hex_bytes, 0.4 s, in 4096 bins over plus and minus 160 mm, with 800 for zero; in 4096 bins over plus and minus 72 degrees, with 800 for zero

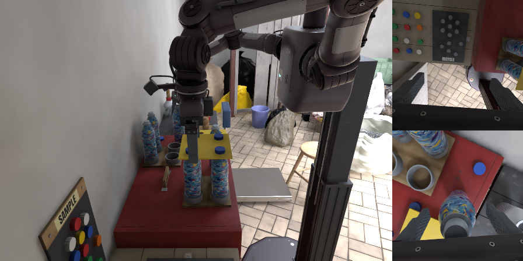R -125 536 1333, -17 98 -9, -47 0 88, 94. L -15 293 538, 0 100 0, 3 0 100, 110. Base. Camera 1602, -2 43 90, 100 4 0

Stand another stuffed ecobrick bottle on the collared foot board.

7DF8008688027FD7FF2557FC7FF7FF800800800000800800800
